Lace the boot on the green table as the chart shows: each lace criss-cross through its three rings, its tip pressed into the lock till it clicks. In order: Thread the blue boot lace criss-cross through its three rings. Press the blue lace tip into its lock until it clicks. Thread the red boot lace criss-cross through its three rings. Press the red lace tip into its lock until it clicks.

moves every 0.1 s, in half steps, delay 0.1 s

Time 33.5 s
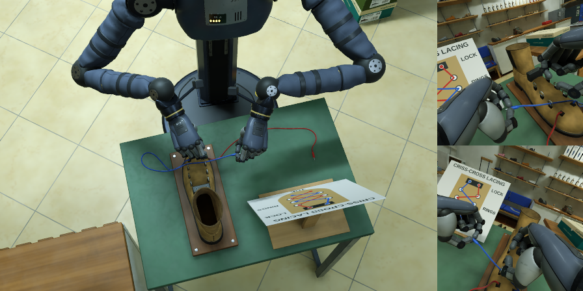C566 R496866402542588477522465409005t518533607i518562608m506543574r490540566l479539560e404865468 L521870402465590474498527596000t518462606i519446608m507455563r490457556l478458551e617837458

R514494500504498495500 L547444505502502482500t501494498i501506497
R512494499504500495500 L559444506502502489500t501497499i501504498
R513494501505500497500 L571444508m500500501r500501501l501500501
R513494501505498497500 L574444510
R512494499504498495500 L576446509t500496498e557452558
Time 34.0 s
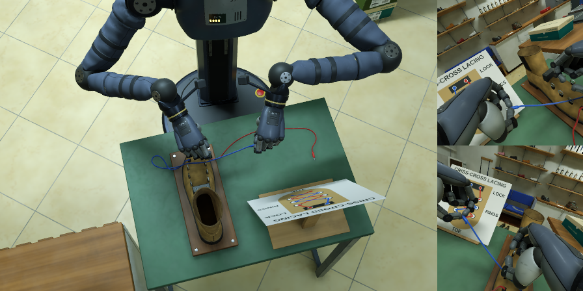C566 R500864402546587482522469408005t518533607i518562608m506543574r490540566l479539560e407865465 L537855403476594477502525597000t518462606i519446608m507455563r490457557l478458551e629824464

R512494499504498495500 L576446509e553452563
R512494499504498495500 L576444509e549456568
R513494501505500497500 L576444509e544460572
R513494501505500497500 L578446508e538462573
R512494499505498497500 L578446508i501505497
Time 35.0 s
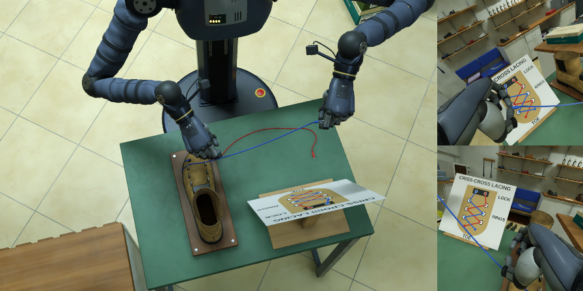C566 R507861402554584490522474406005t518533607i518562608m506543574r490540566l479539560e412867460 L579826408475594477502525597000t518462606i519446608m507455563r490457556l478458551e647806501

R514494500504498495500 L549464505
R512496499504500495500 L523484501497498502500i501506496
R512496499505500497500 L492504498493498505500
R512494499505498497500 L459528497490500507500t501494497
R512494499505498494500 L432546493485500510500
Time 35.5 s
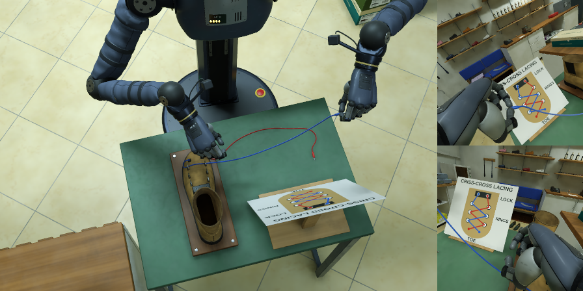C566 R511859402557582494522478405005t518533607i518562608m506543574r490540566l479539560e415868458 L585821409473593473501528596000t518462606i519446608m507455563r490457556l478458551e647806505

R512494499505498494500 L418556490483498511500
R512494499504498495500 L412558492483498511500
R512494499505500497500e506496491 L411558493482500512500e488536447
R512496499505500497500 L412560492482500512500
R512496499504498495500 L412558492482498512500
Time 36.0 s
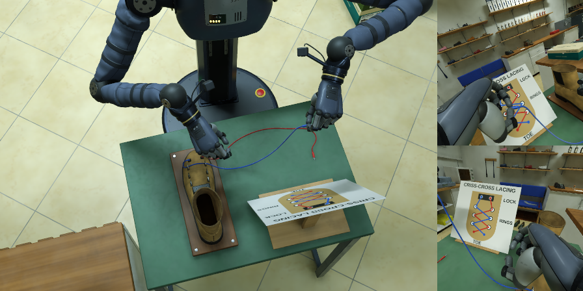C566 R514858402560580499522481404005t518533607i518562608m506543574r490540566l479539560e418868456 L562836406464584460497542591000t518462606i519446608m507455563r490457556l478458551e644816493

R514494500504498495500 L412558492482498512500
R513494498504498495500 L412558492482498512500
R512494499505500497500 L414558491482498512500t501493497i501507496
R510494500505500497500 L417554491482498512500t501492496e439592460
R511494502504498495500 L422552492483498511500i501508495e438584470
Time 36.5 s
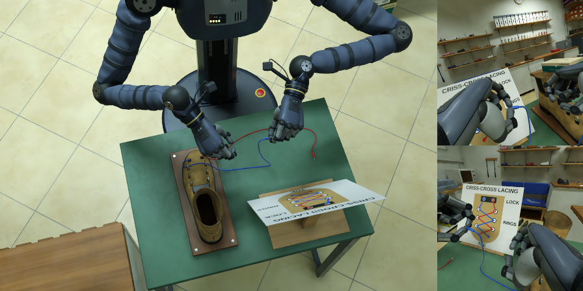C566 R518856402564577502523484404005t518533607i518562608m506543574r490540566l479539560e421868454 L538851403455572447490555583000t518462606i519446608m507455563r490457556l478458551e631841478

R508496502 L438542494487500509500
R506498501502500499500 L456528496492500506500
R504498499502500499500 L479514497
L494506499498500501500
R500500500
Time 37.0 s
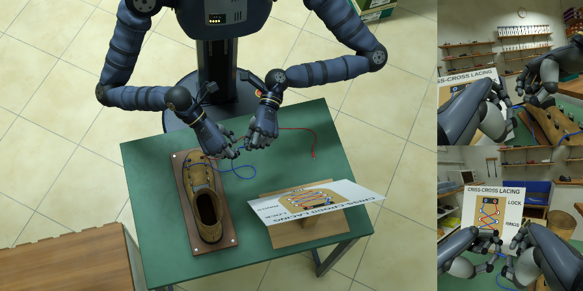C566 R519855402565576505523486404005t518533607i518562608m506543574r490540566l479539560e422869454 L525859402452564441486561578000t518462606i519446608m507455563r490457556l478458551e622852475

hold
hold
hold
R503502501499504503500
R506506501501506504500
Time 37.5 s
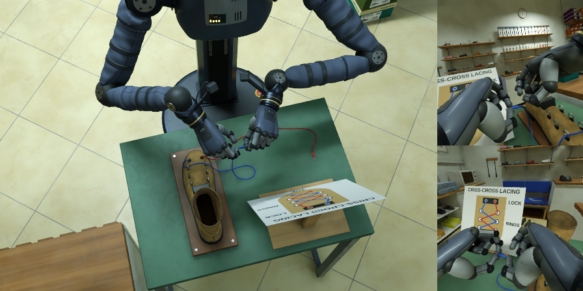C566 R519856402565576504523486404005t518533607i518562608m506543574r490540566l479539560e422869454 L525859402451564441486561578000t518462606i519446608m507455563r490457556l478458551e622852476

R509510503499510506500
R512514504498512508500
R514514503497510507500
R513512501498508504500
R508510502
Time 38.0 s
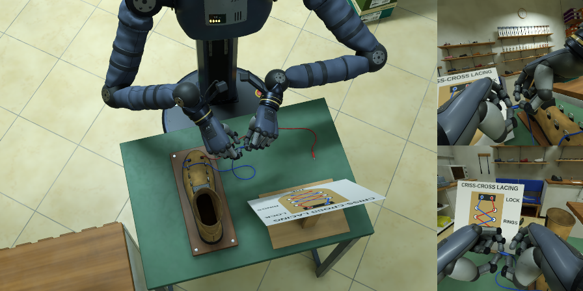C566 R522859402561579498515486402005t518533607i518562608m506543574r490540566l479539560e428871454 L526859402451564441486561578000t518462606i519446608m507455563r490457556l478458551e622852476

R503506501
R500504500
R500502500
hold
Rt500504499i500496500
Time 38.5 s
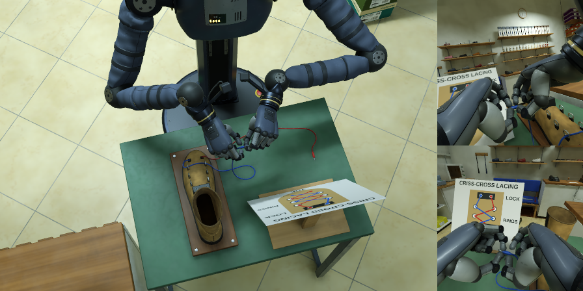C566 R523860402561579497514486402005t518533607i518562608m506543574r490540566l479539560e428872454 L526859402451564441486561578000t518462606i519446608m507455563r490457556l478458551e622852476

Ri500495500
Ri500495500
Ri500495500
Ri501495500
Rt500501501i501495500
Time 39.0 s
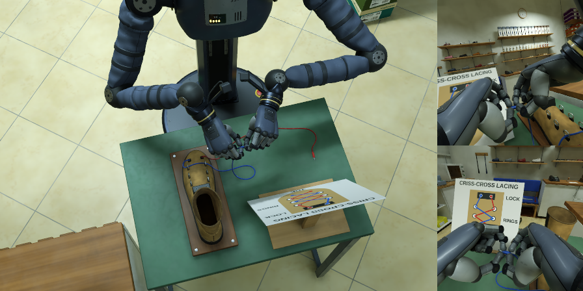C566 R523860402561579497514486402000t518537606i519555608m506543574r490540566l479539560e428872454 L526859402451564441486561578000t518462606i519446608m507455563r490457556l478458551e622852476

Rt499502501i500499500
Rt500503500
Rt500500499i500497498 Lt501494497i501507496
Rt500502498i501494497m500500498r500500498l500500498
Rm500500497r500500497
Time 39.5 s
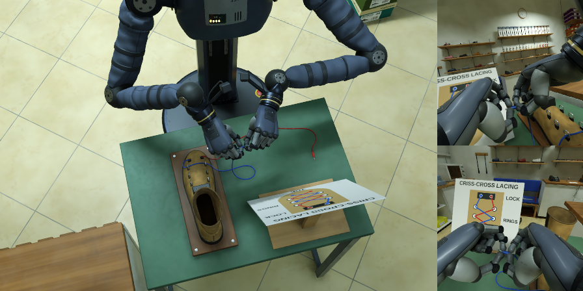C566 R523860402561579497514486402000t518537606i519554608m506543574r490540566l479539559e428872454 L526859402451564441486561578000t518462606i519446608m507455563r490457556l478458551e622852476

Rt500503498m500500497l500500497
Rt500504498i501494497m500500497r500500497
Rt500505497m500500497r500500497l501501497
Rm500500497
Ri501493496m500500497r500500497l501501498 Lt501495498i501505497
Rm500500497l500500498 Lt500498499i500502499
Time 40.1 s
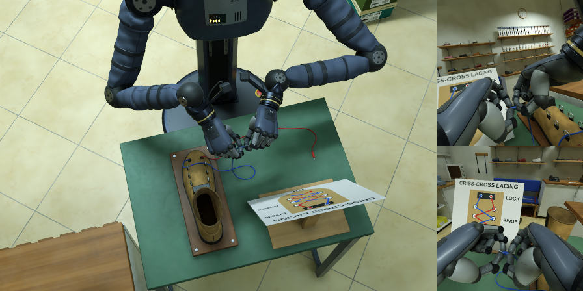C566 R523860402561579497514486402000t518537606i519553608m506543568r490540561l479540555e428872454 L526859402451564441486561578000t518462606i519446608m507455563r490457556l478458551e622852476

Lt500501500i500499500
Rt500504498i501495497m500500497r500501498l500500498 Lt500502500i500498500
Rt500502499i501497498m500501498l500501499 Lt500504500i499496500
Rm500501500r500502500l500501500 Lt500504500i499495500
Rm500500502r500501501l500500501 Lt500506501i499494500m500501505r500502503l500501504
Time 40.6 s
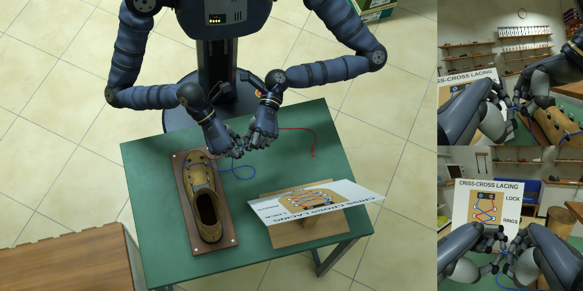C566 R523860402561579497514486402000t518537606i519553608m506544564r490541558l479541552e428872454 L526859402451564441486561578001t517466606i518443608m507455563r490457556l478458551e622852476

Rr500500502l500500502 Lt500503500m500502507r500501503l500501503
L499498503t500499500m500502507r500502506l501502506
L503496505t500498500m500500506r500501503l501501503
R496500501 L506492508l500500503
R481504496499498498500 L505490511m500500502r500500502l500500502
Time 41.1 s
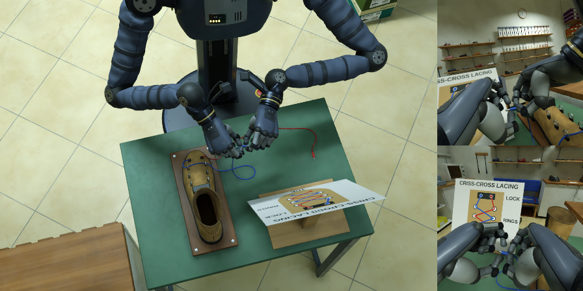C566 R523860402561579497514486402000t517537606i519553608m506544566r490541560l478541554e428872454 L526859402451564441486561578005t517468607i518438608m507457572r490459562l479460557e623851476

R462510494497496495500 L501490509504498499500m500499502
R437516490495494489500 L485498503510496500500r500500502
R416522487493492486500 L469506494513496501500r500500502l501500501
R406524487492492484500 L457514486517496500500e457510454
R405524485492492484500 L452520482520494501500r500500502e448510448
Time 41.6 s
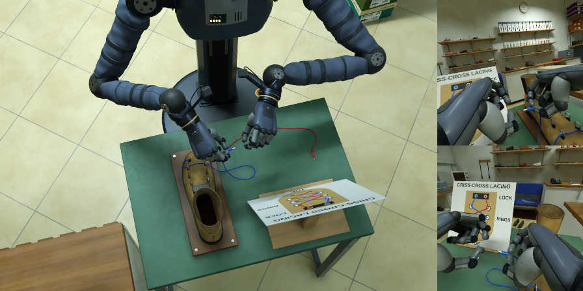C566 R508864400567574497518480404000t517537606i519553608m506544566r490541560l478541554e407867467 L522859403452568445483555582005t517467607i518438608m507456574r490459564l479461559e617853470

R407524484492490484500t500503498i500496498m500500501 L450522481520494501500r500501501e441512453
R413524482492490484500t500504498 L453522481520494501500e443512459
R430520482494494487500i501495498m500501499r500501499l501500499e430418514 L461516485516494502500
R449516482496496491500t501505498m500501498r500501498l500500498e451424495 L470512489513496501500
R459512479495496493500t501504498m500501497l500501498 L476510490510498500500
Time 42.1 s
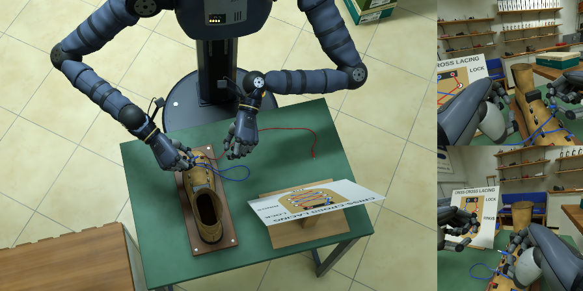C566 R486870396576565498522471407000t517537606i519553608m506544566r490542559l479541554e385846475 L510864399454576454478540589005t517467607i518438608m507456574r490460566l479461559e604855460

R460514477495498493500t500503499i500497498m500500499l500500499e483468497 L476512490510498500500
R458526473495498493500m500500501l501500501e505518514 L467516486513496501500
R458536470497496492500m500499502r500500501 L454520483517494500500
R473542478m500500502r500499502 L449522482520494501500
R493544486499498498500m500500502l500499501 L450522481520494501500
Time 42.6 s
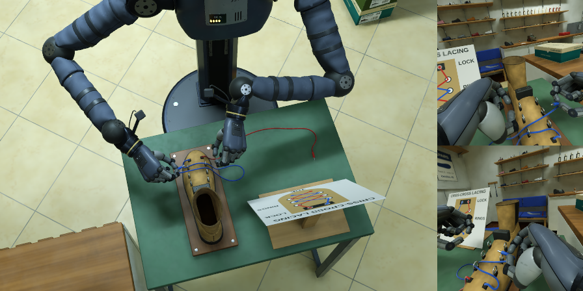C566 R476875389580560497522467408000t517536607i519552608m507544566r490542558l479541553e386848477 L502868396455581462475530592005t517467607i518438608m507456574r490460566l479461559e594857456

R508534490 L456520482518494502500e443496476
R516522492 L460518484518494502500
R516510492 L468514488513496501500
R512502492 L478510493507498500500
L491504497504498499500
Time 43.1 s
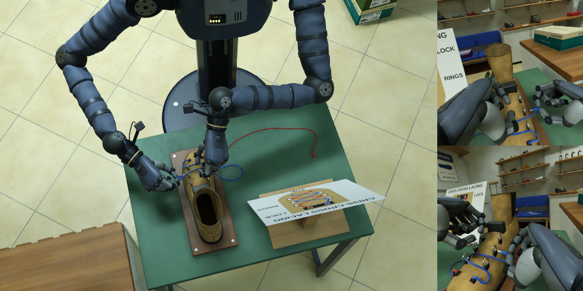C566 R477883386580560498523466409000t517536607i519552608m507544567r490541560l479540554e392857476 L490874392456586474470513595005t517467607i518438608m507456574r490460566l479461559e579857450

hold
R501500502
hold
hold
R502498499498502504500 L500502500497502499500
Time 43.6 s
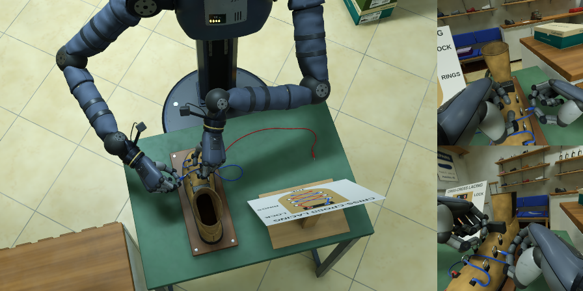C566 R477883386580560498523466409000t517536607i519552608m507544567r490541560l479540554e392857476 L489874391456586475470512595005t517467607i518438608m507456574r490460566l479461559e578857450

R503498501498506508500
R504498502499508513500 L498500501494500499500
R502498503497508514500 L498500501494500499500
R502498503497508514500 L498502501494502499500
R506496505499508513500 L500502500493502497500
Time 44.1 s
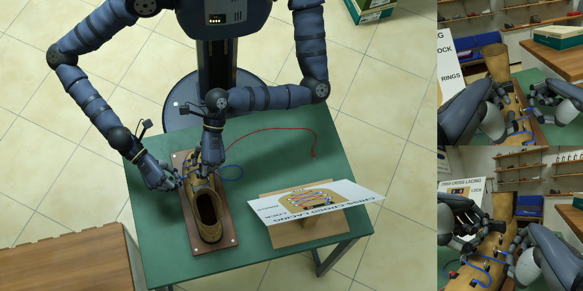C566 R478883386573568491521467408000t517536607i519552608m507544567r490541560l479540554e386846471 L489875391456585472471516594005t517467607i518438608m507456574r490460566l479461559e578857450

R512494507499506513500e508518509 L501504502492502496500
R513496505498508511500e515532514 L499504503491502497500
R512494504 L499502503491504497500
R514494503499504503500 L498502501491504497500
R515494504 L500502500493502497500
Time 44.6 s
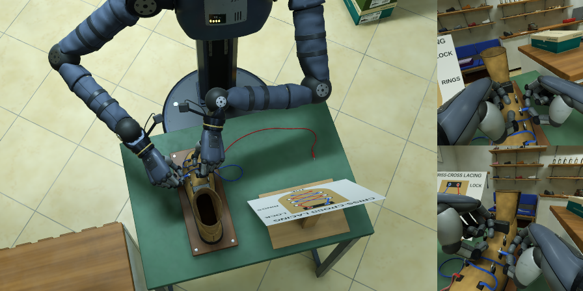C566 R481882387567573487518467407000t517536607i519552608m507544567r490541560l479540554e388851473 L489875391458585466474524593005t517467607i518438608m507456574r490460566l479461559e579858451

R513498505
R511498505 L500500500497500499500
R508498504
hold
hold
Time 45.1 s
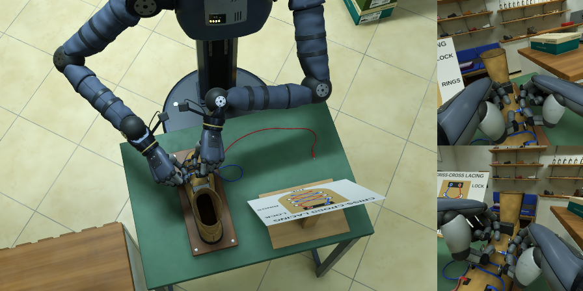C566 R483881388567573487518467407000t517536607i519553608m507544567r490541560l479540554e391854474 L488876391459584464475527593005t517467607i518438608m507456574r490460566l479461559e579858451

hold
Ri501496498 L500502500496500501500
Rt501504498 L498504501492502498500
Rt501505498m500500499r499501499l500501499 L496510501483502497500
Rt501505497i501495497m500500498r499501498 L494514499478502496500e502506506
Rt501506497i501494497m500500497l500501498 L493516497478504496500
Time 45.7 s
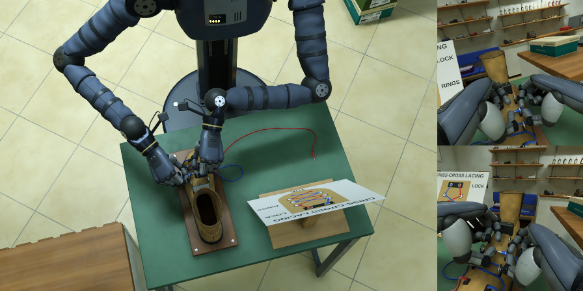C566 R483882388567573487518467407000t517536607i519553608m507544567r490542559l478541554e391854474 L488877391460581457476536590005t517467607i518438608m507456574r490460566l479461559e580859453

Rm500500497r500501498 L493514497481504496500
Rm500501498r500501498l500501498 L493514497486502497500
L494512495492500498500
Ri501494496m500501499 L497508495
L501504497
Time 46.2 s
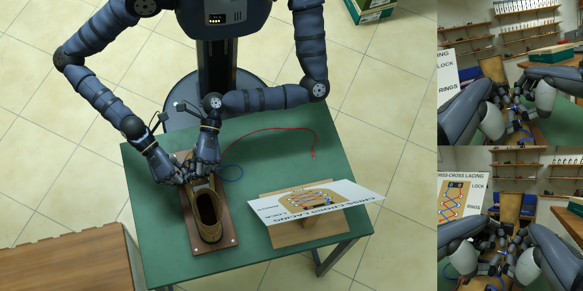C566 R483881388567573487518467407000t517536607i519552608m507545563r490543556l478542551e391854474 L486881389461576447479548585005t517467607i518438608m507456574r490460566l479461559e578861454

L501504497
Lt500497500i501505500
Lt500496500i501506500
Lt500496500
Li501506499
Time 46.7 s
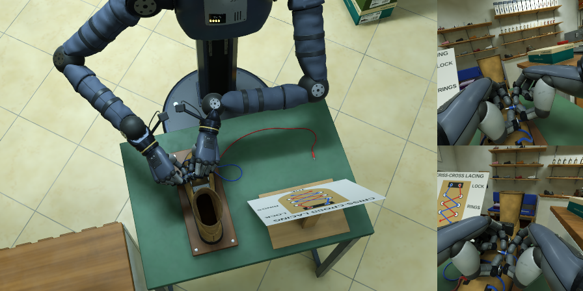C566 R483881388567573487518467407000t517536607i519552608m507545563r490543556l478542551e391854474 L485881389461576447479548585002t518466607i518442609m507456574r490460566l479461559e578861454

L503502498t500498500i501506499
Lt500498500i500501500
Lt500497500
Lt500499498i500504498
Lt500497498i501506497m500500498r500499498l500500499
